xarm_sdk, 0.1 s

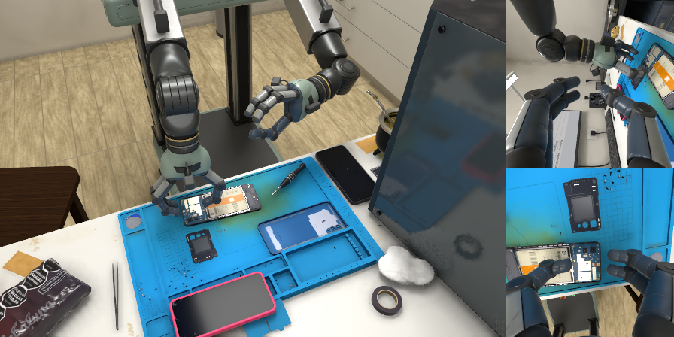R 715 -259 29, 17 -7 -98, -11 -99 5, 45, tips 0 -32 129, 12 30 130, -12 30 130. L 686 -106 177, 31 -95 0, 0 0 -100, 28, tips 0 23 145, 12 -22 147, -12 -22 147. Camera 1240 -338 660, -65 26 -71, 38 93 0
right.set_servo_cartesian([715.5, -258.9, 29.1, 177.0, -10.0, -5.9])
right.set_gripper_position(305)
right.move_thumb(0.0, -31.9, 129.3)
right.move_index(11.5, 30.4, 130.3)
right.move_middle(-11.5, 30.4, 130.3)
left.set_servo_cartesian([686.2, -106.0, 177.4, -90.1, 0.1, -161.9])
left.set_gripper_position(188)
left.move_thumb(0.0, 23.2, 145.2)
left.move_index(11.5, -21.8, 146.7)
left.move_middle(-11.5, -21.8, 146.7)

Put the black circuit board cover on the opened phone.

right.set_servo_cartesian([717.3, -260.0, 23.6, 177.0, -10.3, -6.1])
right.set_gripper_position(308)
right.move_thumb(0.0, -32.1, 129.7)
right.move_index(11.5, 30.9, 130.1)
right.move_middle(-11.5, 30.8, 130.1)
left.set_gripper_position(191)
left.move_thumb(0.0, 23.0, 145.4)
left.move_index(11.5, -22.2, 146.9)
left.move_middle(-11.5, -22.2, 146.9)
